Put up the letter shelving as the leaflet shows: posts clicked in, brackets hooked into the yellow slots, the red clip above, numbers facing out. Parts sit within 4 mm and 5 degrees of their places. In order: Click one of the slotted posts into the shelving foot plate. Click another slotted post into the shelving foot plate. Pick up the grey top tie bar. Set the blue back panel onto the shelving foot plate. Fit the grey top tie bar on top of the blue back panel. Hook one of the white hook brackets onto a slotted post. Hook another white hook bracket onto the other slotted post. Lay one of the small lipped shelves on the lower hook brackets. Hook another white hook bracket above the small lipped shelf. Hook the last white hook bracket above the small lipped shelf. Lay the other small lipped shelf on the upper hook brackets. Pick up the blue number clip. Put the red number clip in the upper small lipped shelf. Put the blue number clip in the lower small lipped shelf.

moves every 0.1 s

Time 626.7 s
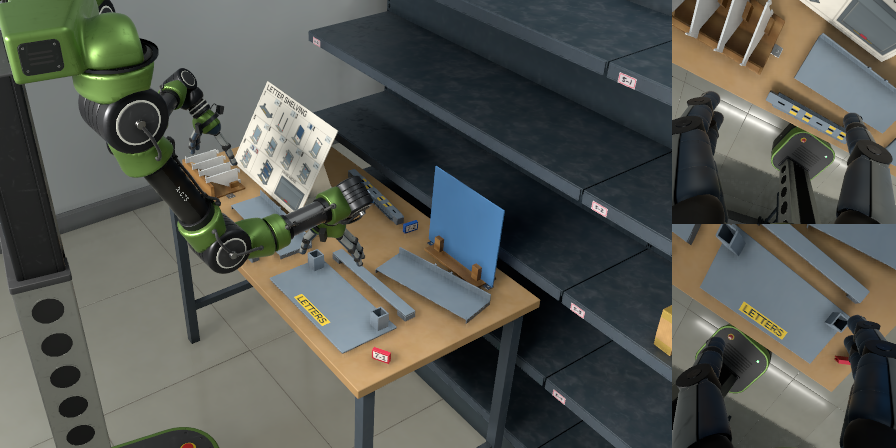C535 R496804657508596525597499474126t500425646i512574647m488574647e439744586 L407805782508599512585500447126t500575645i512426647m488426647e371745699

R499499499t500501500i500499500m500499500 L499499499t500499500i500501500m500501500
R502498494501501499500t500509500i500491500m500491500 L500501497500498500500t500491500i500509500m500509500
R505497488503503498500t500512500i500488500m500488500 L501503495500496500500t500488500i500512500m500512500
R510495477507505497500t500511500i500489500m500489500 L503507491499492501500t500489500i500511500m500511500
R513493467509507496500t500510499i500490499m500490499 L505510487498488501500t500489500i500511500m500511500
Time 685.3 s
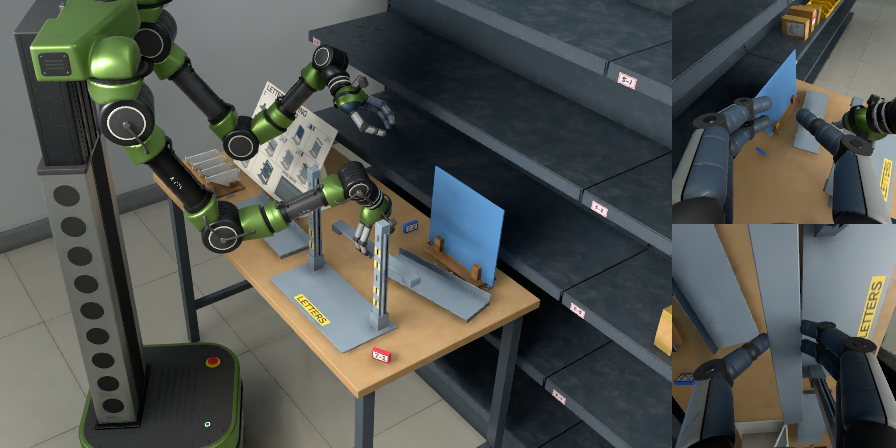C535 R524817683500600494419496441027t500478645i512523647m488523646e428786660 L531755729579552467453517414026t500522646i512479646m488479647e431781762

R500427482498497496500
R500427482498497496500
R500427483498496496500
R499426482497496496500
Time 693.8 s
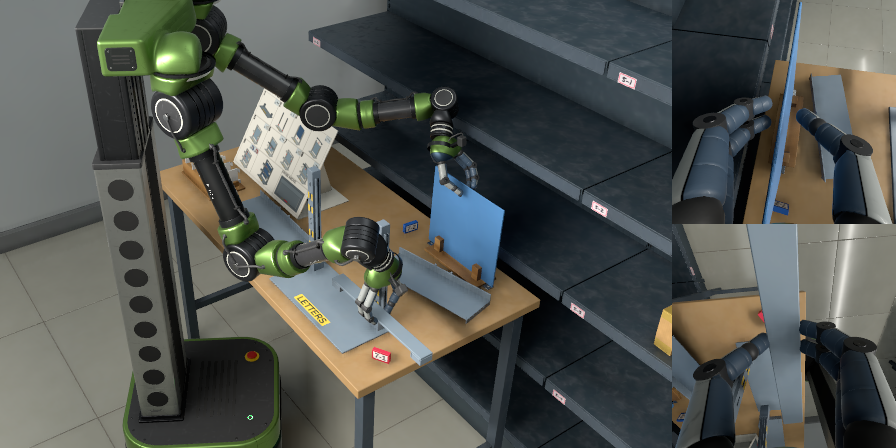C535 R523806603495600497418494443027t500478645i512522646m488522646e448790637 L585794715546574452422508437026t500522646i512479646m488479647e486757761

L504509493
hold
L500502499
hold
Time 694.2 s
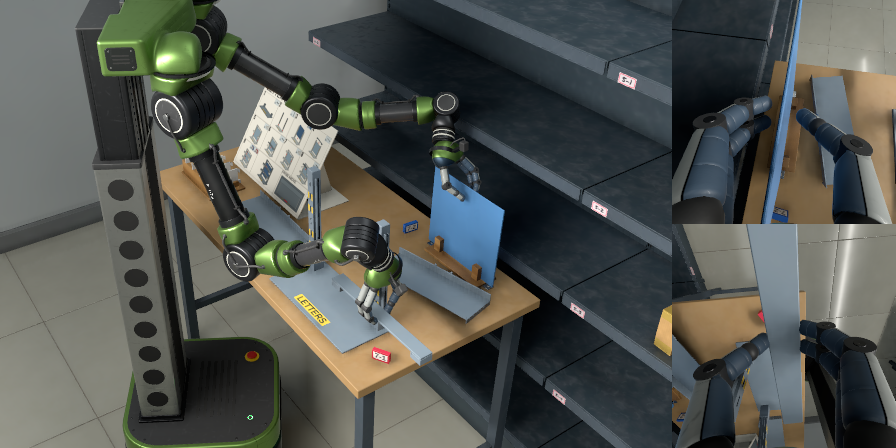C535 R523806603495600497418494443027t500478645i512522646m488522646e447790637 L586796713547574452423508437026t500522646i512479646m488479647e487755760

hold
Lt500495500i500504500m500504500
Lt500494500i500505500m500505500
Lt500494500m500505500
Lt500494500i500505500m500505500
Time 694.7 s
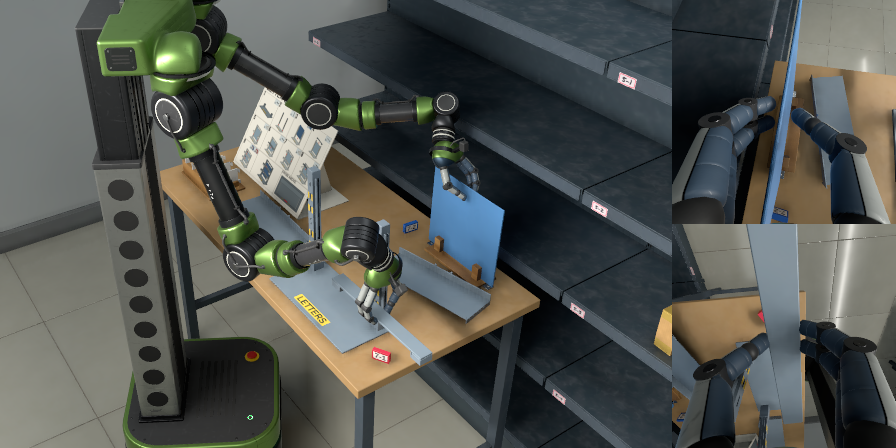C535 R523806603495600497418494443027t500478645i512522646m488522646e447790637 L586796713547574452423508437015t500516646i512483646m488484647e487755760

Lt500494500i500505500m500505500
Lt500494500i500505500m500505500
Lt500494500i500505500m500505500
Lt500494500i500505500m500505500
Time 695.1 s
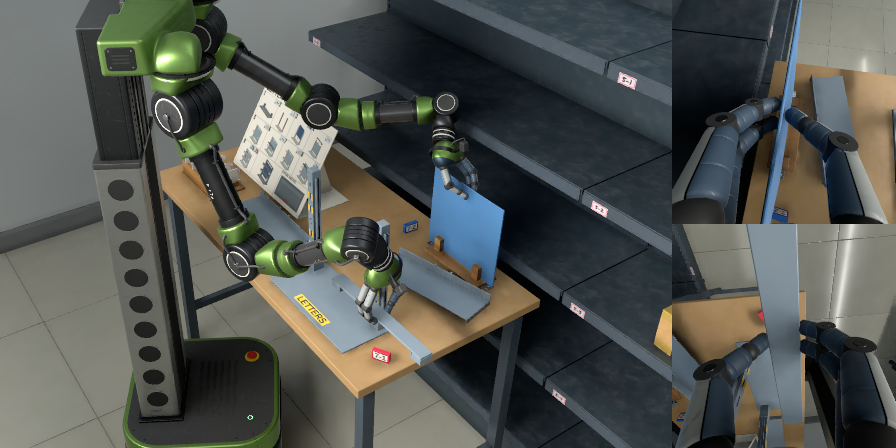C535 R523806603495600497418494443027t500478645i512522646m488522646e447790637 L586796713547574452423508437003t500509646i512489647m488489647e487755760

Li500505500m500505500
Lt500498499i500501500m500501500
Lt500488494i500508496m500508496
Lt500478487i500516492m500516492
Lt500472482i500522488m500522488
L498494501
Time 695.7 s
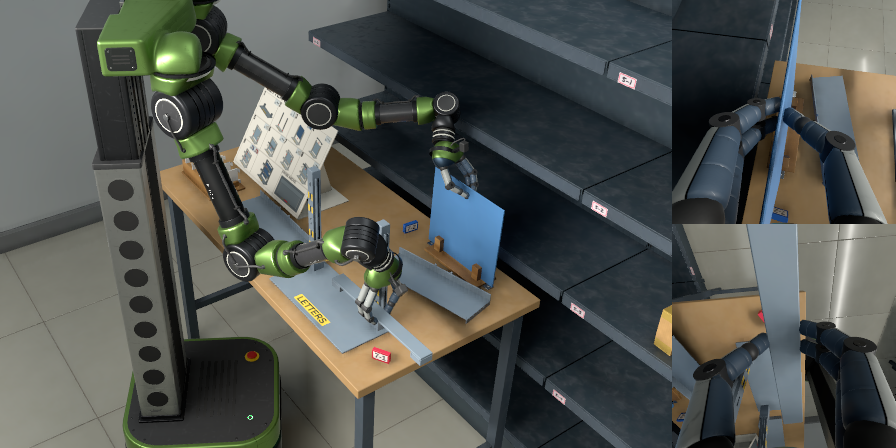C535 R523806603495600497418494443027t500478645i512522646m488522646e447790637 L586796713547574452423508437000t500506645i512491646m488491646e487755760

L498489501m500522488
L498479501
L498471501
L498464501
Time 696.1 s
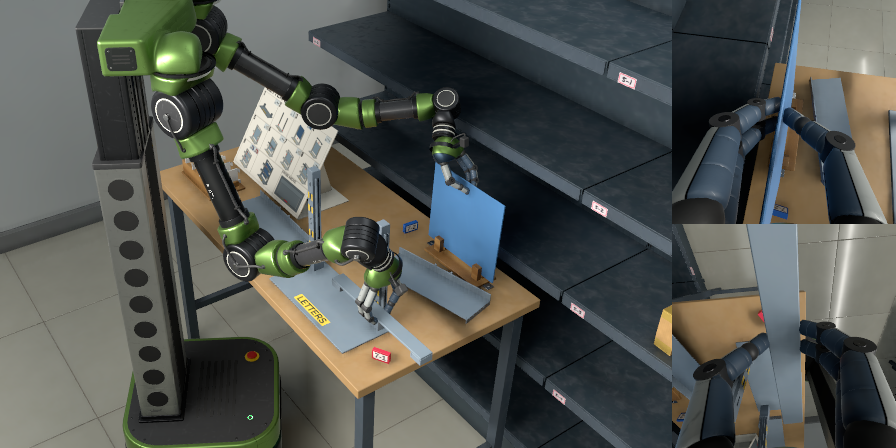C535 R523806603495600497418494443027t500478645i512522646m488522646e447790637 L586791713547574452423508437000t500505645i512491646m488491646e487755760

L498460501
L499462501
L498467501
L498478501
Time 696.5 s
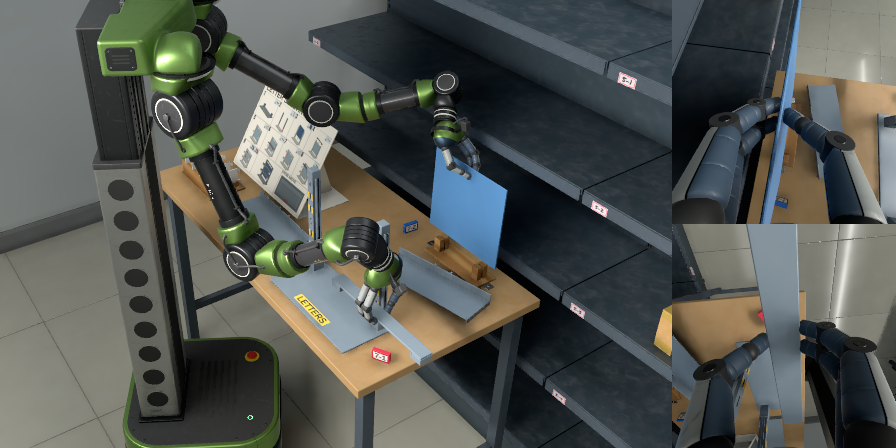C535 R523806603495600497418494443027t500478645i512522646m488522646e447790637 L586781713547574452423508437000t500505645i512491646m488491646e489753760

hold
hold
hold
hold
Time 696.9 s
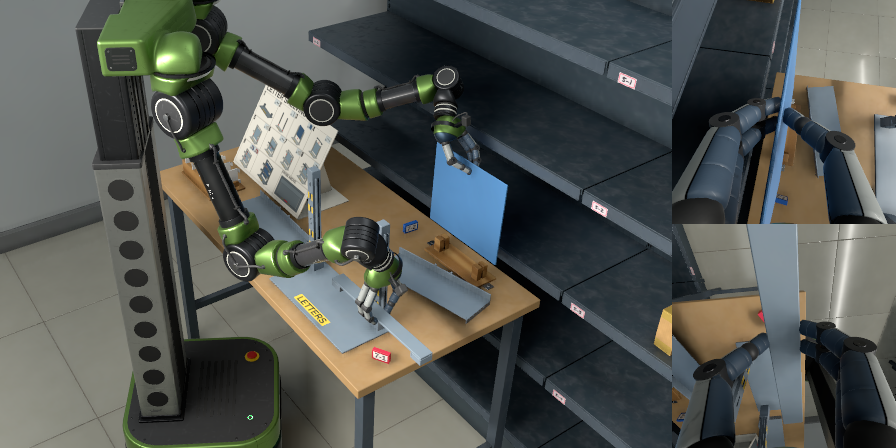C535 R523806603495600497418494443027t500478645i512522646m488522646e447790637 L586777713547574452423508437000t500505645i512491646m488491646e489752760

hold
B494502500
B483505500
B471508500
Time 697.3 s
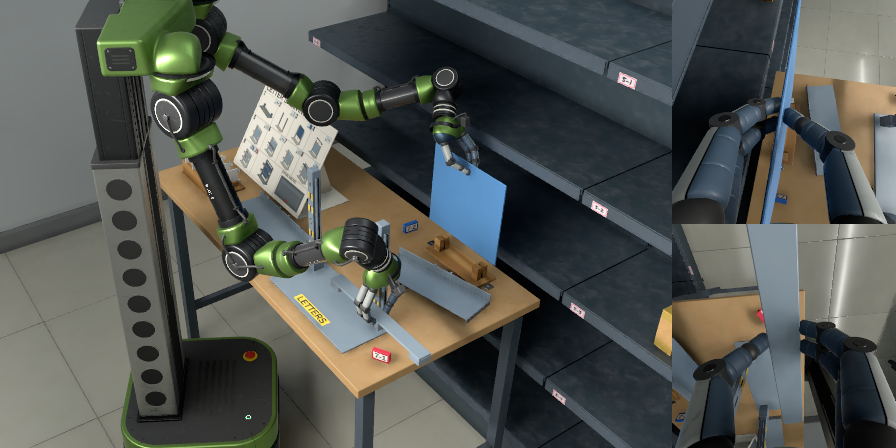C535 R521807603495600497418494443027t500478645i512522646m488522646e444790638 L584778713546575452423508437000t500505645i512491646m488491646e486752761

Lt500475484i500522488 B460511500
B451513500
B443515500
B439517500
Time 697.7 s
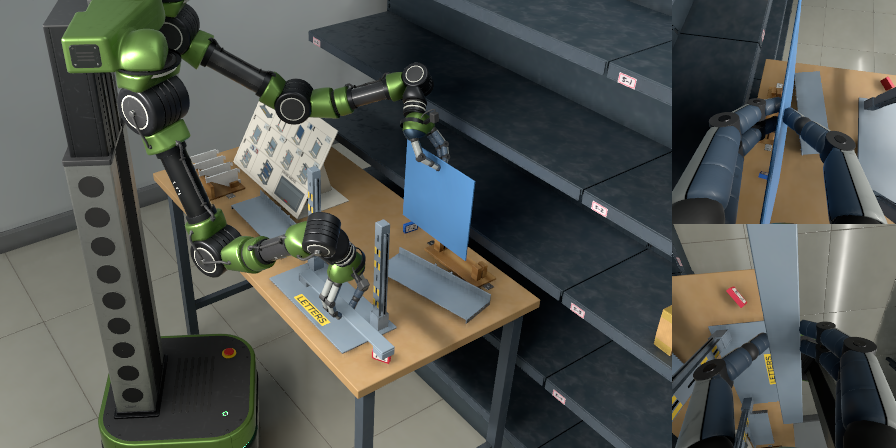C535 R500806608495600497418494443027t500478645i512522646m488522646e424790642 L563777718547574452423508437000t500506645i512491646m488491646e466753765

B436518500
B437518500
B439517500
B444515500
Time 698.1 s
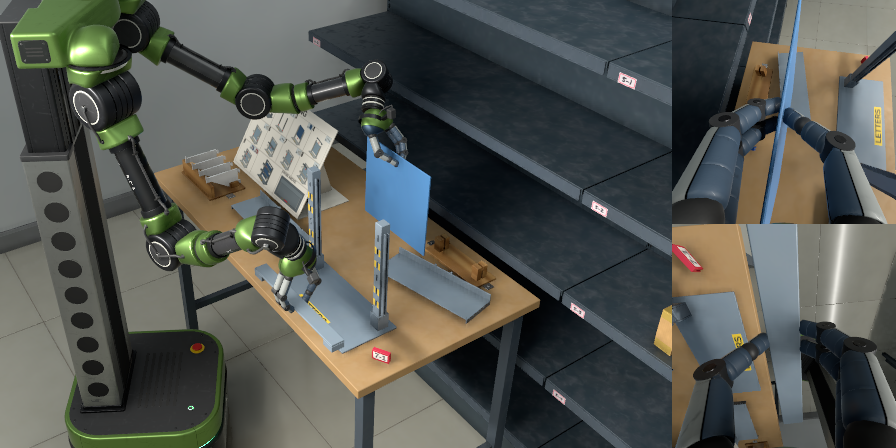C535 R476806613495600497418494443027t500478645i512522646m488522646e397790648 L539777723547574452423508437000t500506645i512491646m488491646e439752771

B451513500
B461511500
B472508500
B484504500
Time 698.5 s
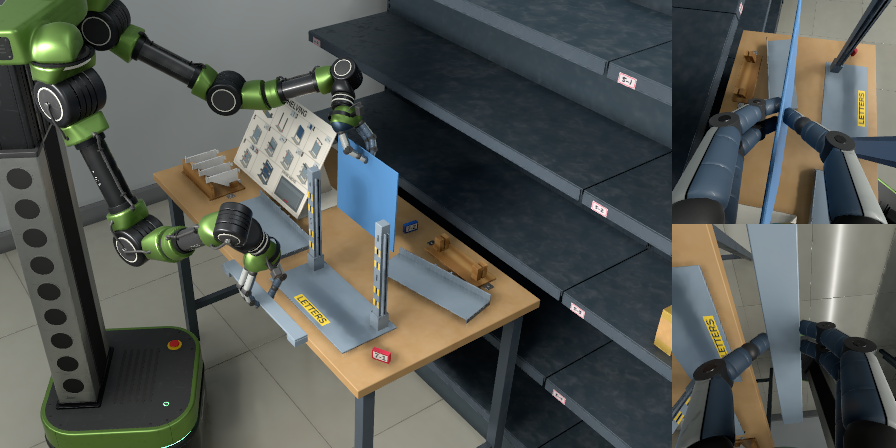C535 R455805617496600497418495443027t500478645i512522646m488522646e380789651 L517776727547574452423508437000t500506645i512491646m488491646e422751774

hold
hold
hold
hold
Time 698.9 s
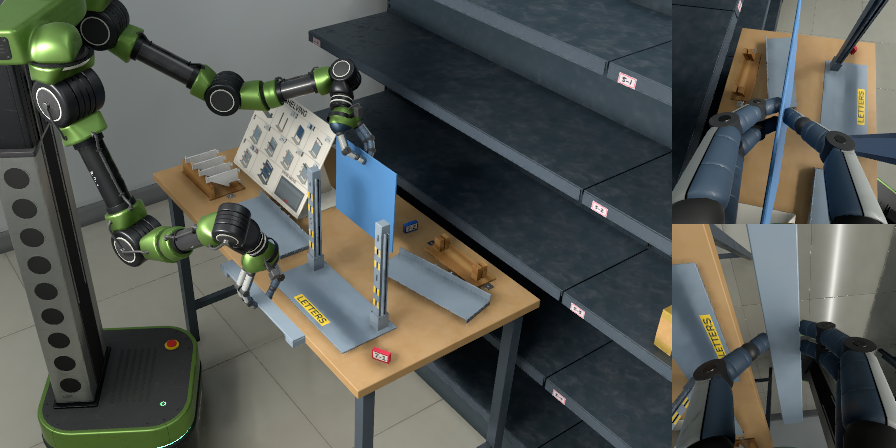C535 R455806617495600497418494443027t500478645i512522646m488522646e379789651 L518778727546575452423508437000t500506645i512491646m488491646e420752774

L495496502
hold
hold
hold
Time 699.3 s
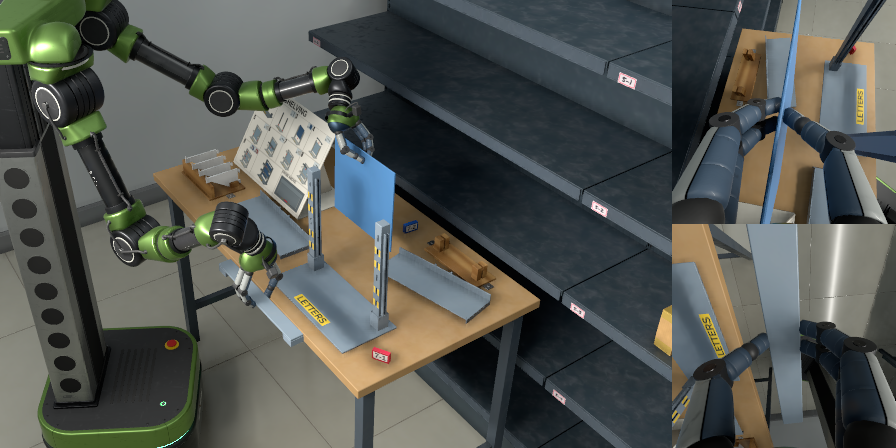C535 R454806617495600497418494443027t500478645i512522646m488522646e378790651 L516777728547574452423508437000t500506645i512491646m488491646e420752775

hold
hold
hold
hold
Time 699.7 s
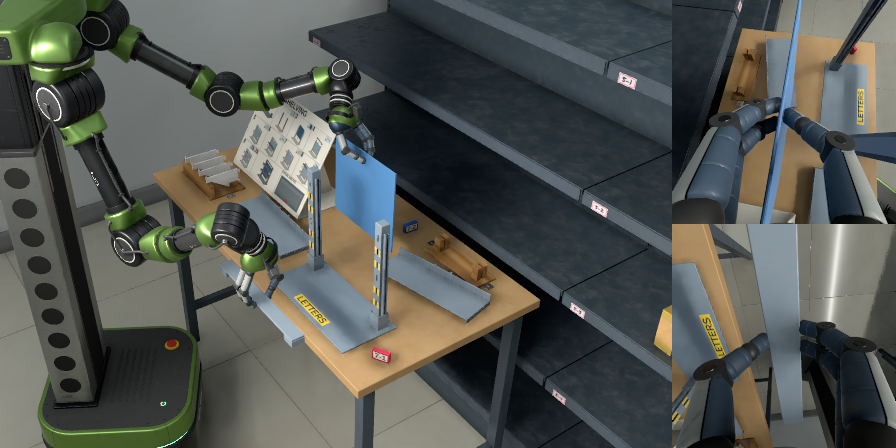C535 R454806617495600497418494443027t500478645i512522646m488522646e378790651 L517777727547574452423508437000t500506645i512491646m488491646e420752774

hold
L498492497
L497484492
L496473484501501500500
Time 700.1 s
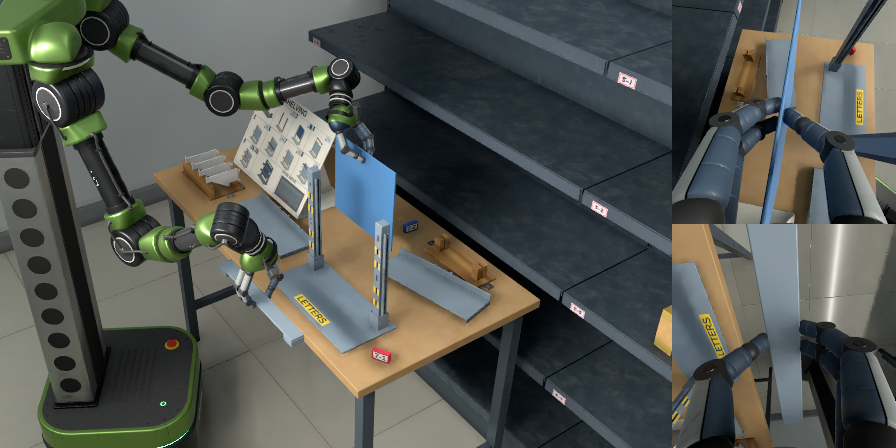C535 R454806617495600497418494443027t500478645i512522646m488522646e378790651 L517775727547574452423508437000t500506645i512491646m488491646e420752774

L495465479
L493456472501501499500
L492450468t500476485m500523488
L492445465501501499500
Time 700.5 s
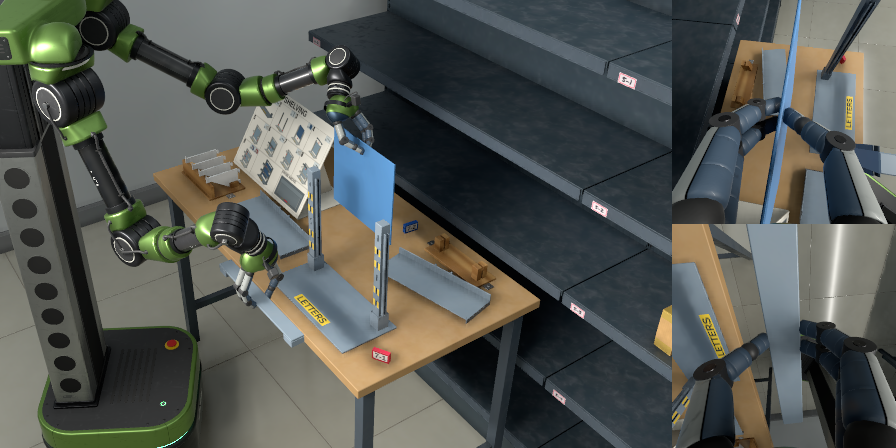C535 R454806617495600497418494443027t500478645i512522646m488522646e378790651 L515763718547575453422509438000t500506645i512491646m488491646e422747769

L491443465
L491441465501501499500
L490441465501501499500
L489441464
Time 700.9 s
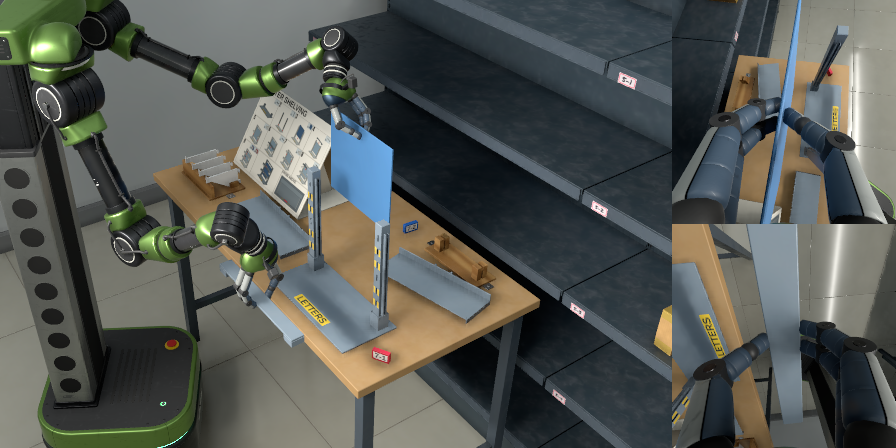C535 R454806617495600497418494443027t500478645i512522646m488522646e378790651 L513745707547575453422511439000t500506645i512491646m488491646e425738762

L488442464501500499500
L487442464501500499500
L487442465501500498500
L486443465
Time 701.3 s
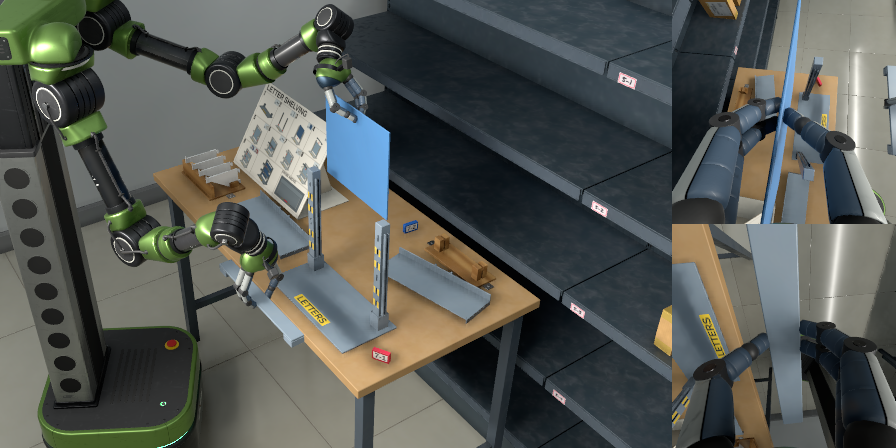C535 R454806617495600497418494443027t500478645i512522646m488522646e378790651 L510727695547575454422512439000t500506645i512491646m488491646e426727755

L485446465
L484453465
L484462466498499500500
L486477471497498501500
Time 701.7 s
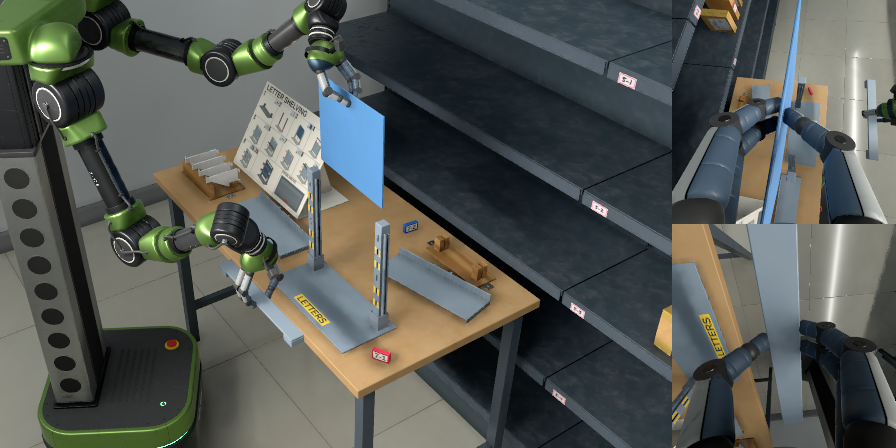C535 R454806617495600497418494443027t500478645i512522646m488522646e378790652 L505712683548575454422513439000t500506645i512491646m488491646e426716747

L490492478496498501500
L494504488
L498510496
Rt500527489i500476490 L499508501
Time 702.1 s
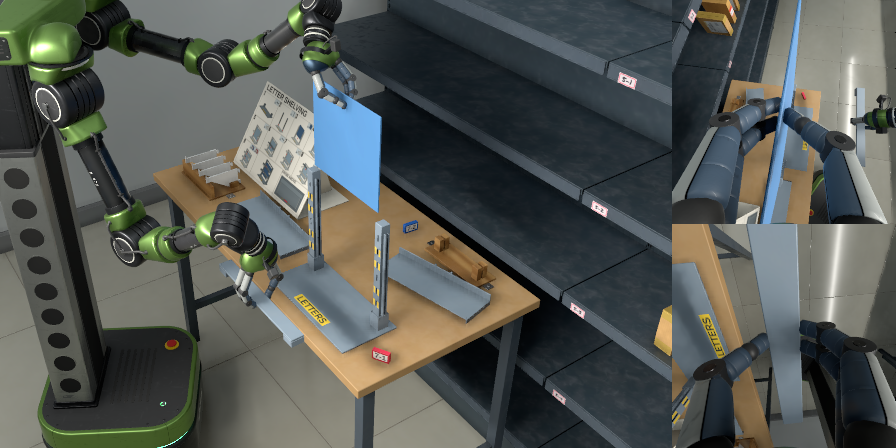C535 R454806617495600497418494443027t500478645i512522646m488522646e378790652 L504711677548574453423510437000t500506645i512491646m488492646e425716744

L499504502
hold
hold
hold
